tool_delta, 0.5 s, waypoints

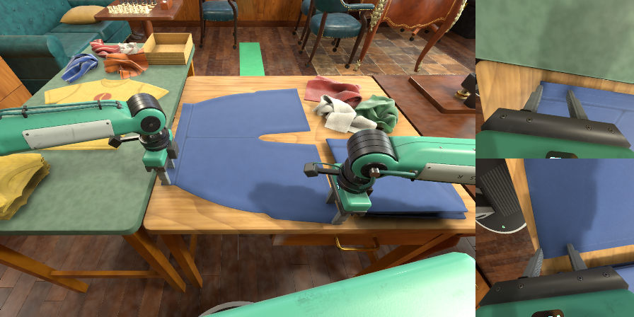R 245 502 272, 1 100 -1, 1 1 100, 50. L -201 499 390, 0 100 0, 1 0 100, 49. Base. Head -12 48. Camera 1299, 0 75 67, 100 0 0

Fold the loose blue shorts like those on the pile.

R500500504499501499500 L500500506499500500500 B500501500
